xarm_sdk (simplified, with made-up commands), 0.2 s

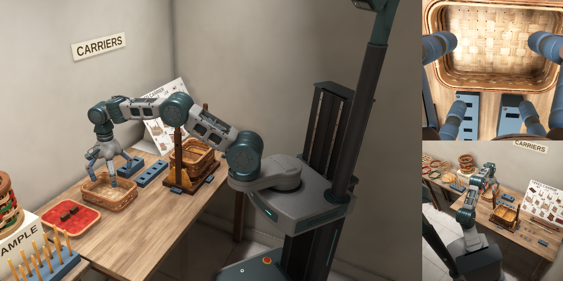R 622 -335 907, -1 1 -100, -6 -100 -1, 112, tips 0 -65 157, 65 0 157, 0 65 157, -65 0 158. Base. Camera 739 766 1646, -39 -78 -49, -90 44 2
arm.set_servo_cartesian([621.9, -334.8, 907.4, -179.5, 0.5, -3.3])
arm.set_gripper_position(592)
arm.move_thumb(0.0, -65.3, 157.4)
arm.move_index(65.2, 0.0, 157.3)
arm.move_middle(0.0, 65.4, 157.3)
arm.move_ring(-65.2, 0.0, 157.5)
base.move(0.0, 0.0, 0.0)

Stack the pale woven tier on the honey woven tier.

arm.set_servo_cartesian([639.3, -330.6, 895.3, -180.0, 0.0, -6.3])
arm.set_gripper_position(594)
arm.move_thumb(0.0, -66.2, 157.0)
arm.move_index(65.9, 0.0, 157.3)
arm.move_middle(0.0, 65.7, 157.1)
arm.move_ring(-65.0, 0.0, 157.5)
base.move(0.1, 0.0, 0.0)
